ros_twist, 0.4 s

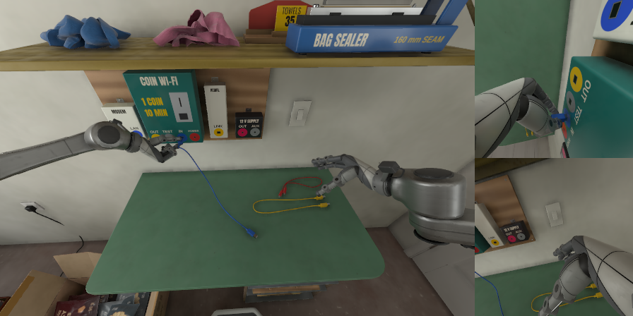R 470 -272 284, 25 70 -67, 94 -33 0, 104, tips 9 -10 133, 25 112 135, 6 113 135, -11 113 131. L 675 195 278, 60 -80 -6, 7 -3 100, 0, tips 16 -38 134, 18 -60 136, 7 -49 67, -11 -47 60. Base. Head -3 42. Camera 137 -5 671, 74 -4 -67, -5 -100 0

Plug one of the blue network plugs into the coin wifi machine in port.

right_twist: {linear: {x: -0.002, y: 0.000, z: 0.001}, angular: {x: 0.00, y: 0.00, z: 0.00}}
right_gripper: {position: 0.104}
right_thumb: {thumb_x: 0.000, thumb_y: 0.000, thumb_z: 0.000}
right_index: {index_x: 0.000, index_y: 0.000, index_z: 0.000}
right_middle: {middle_x: 0.000, middle_y: 0.000, middle_z: 0.000}
right_ring: {ring_x: 0.000, ring_y: 0.000, ring_z: 0.000}
left_twist: {linear: {x: 0.015, y: 0.000, z: 0.002}, angular: {x: 0.00, y: 0.00, z: 0.01}}
left_gripper: {position: 0.000}
left_thumb: {thumb_x: 0.000, thumb_y: 0.001, thumb_z: 0.002}
left_index: {index_x: 0.000, index_y: 0.000, index_z: 0.000}
left_middle: {middle_x: 0.000, middle_y: 0.000, middle_z: 0.000}
left_ring: {ring_x: 0.000, ring_y: 0.000, ring_z: 0.000}
cmd_vel: {linear: {x: 0.000, y: 0.000}, angular: {z: 0.000}}
head: {pan: 0.00, tilt: 0.00}
